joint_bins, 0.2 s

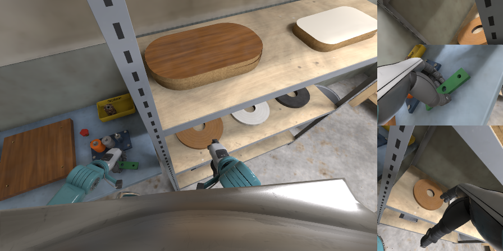R joints -21 12 -36 131 -26 -74 36, 261 -109 127, 0 0 -100, 100 0 0, 96, tips 15 -12 123, 21 106 124, 4 106 125. L joints -17 28 -17 104 7 -42 22, 322 256 15, 0 0 -100, -99 13 0, 28, tips 15 -23 124, 21 -65 125, 4 -66 125. Torso joints 462. Base. Camera 93 -6 702, 49 -4 -87, -9 -100 0

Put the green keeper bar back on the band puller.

128 128 128 128 128 128 128 255 128 128 128 128 128 128 128 128 128 128 128 128 128 128 128 128 32 129 116 126 128 130 127 129 128 127 128 128 128 128
